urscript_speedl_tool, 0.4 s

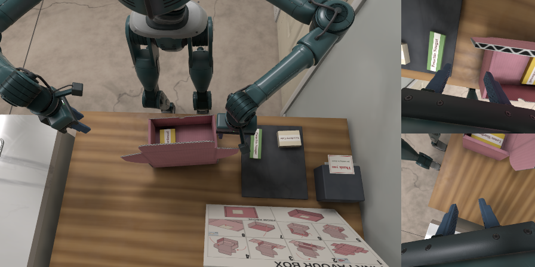R -358 700 273, 19 98 1, 56 -10 -83, 41. L 82 805 265, -1 100 -2, -100 -1 6, 64. Base. Camera 920, -2 95 32, 100 3 0

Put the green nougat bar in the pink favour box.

speedl(in_tool([0.000, 0.000, 0.000, 0.00, 0.00, 0.00]), a=5) # right
rq_move(160) # right
speedl(in_tool([-0.017, -0.185, 0.076, 0.01, 0.00, 0.10]), a=5) # left
rq_move(106) # left
set_base([0.000, 0.000, 0.000])
